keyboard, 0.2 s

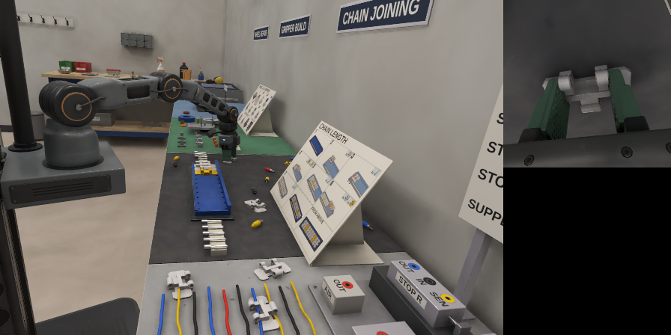R -62 436 1365, 10 99 -4, 33 0 94, 42. Base. Camera 456, 3 33 94, 100 -8 0

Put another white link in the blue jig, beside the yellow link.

> x10
